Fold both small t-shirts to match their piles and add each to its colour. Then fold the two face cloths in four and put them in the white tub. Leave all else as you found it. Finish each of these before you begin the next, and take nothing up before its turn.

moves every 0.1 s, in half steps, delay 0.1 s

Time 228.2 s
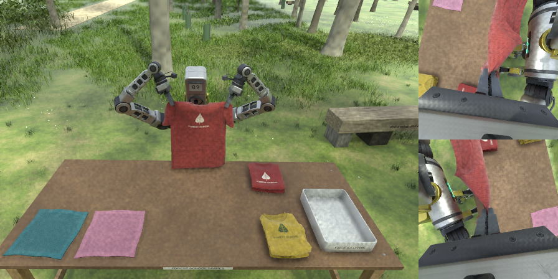C533 R458655581542590485499484401003e385658584 L532658583459590483494516599004e599662609

R494532544510498503500 L498540544509502497500
R493536540510498503500 L496540539509502497500
R494532530508500502500 L496534530507502498500
R498522518506500502500 L498526520504500499500
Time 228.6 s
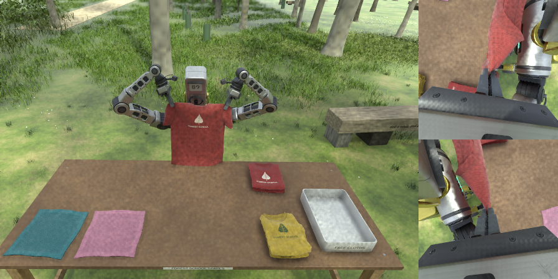C533 R457663590540591491500490400003e382660585 L531666592461592489496510599004e602666612

R499512508
L499504502503500499500
hold
hold
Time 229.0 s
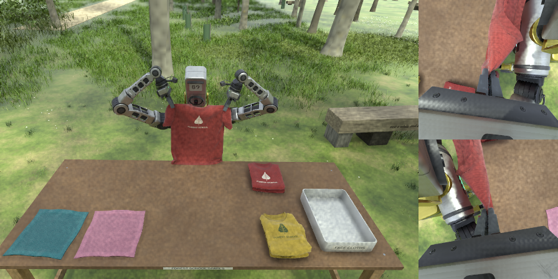C533 R457664591540591492500491400003e382661585 L531668592462592490496509600004e603666612

hold
R502500501 L502500501 B500500499
R504500501500498500500 L503500503 B501500495
Re500496506 L504500508500498500500 B502500490
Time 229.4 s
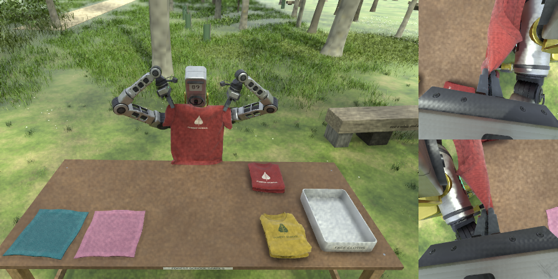C533 R457664591540591492500491400003e382661586 L531668592462592491496509600004e603666612

R504500501500498500500 L504500508 B502500486
R503500503500498500500 L503498509500496500500 B502500483
R506500502500496500500 L506498513500496500500 B503500480
R508500501500494500500 L508500515500494500500 B503500480
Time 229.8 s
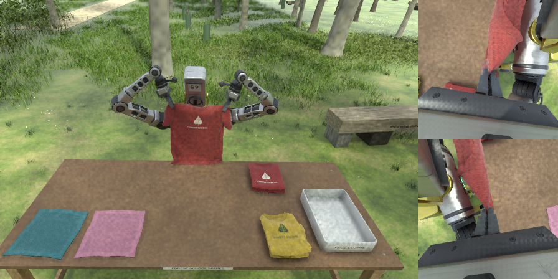C533 R456664592539591491498491400003e380660590 L530667591461592491499509600004e602667606

R509498499500494500500 L508500515500494500500 B503500481
R509498499500494500500 L510500516500494500500 B503500483
R509500497500494500500 L510500514500494500500 B502500487
R510500495500494500500 L510500509500494500500 B501500491
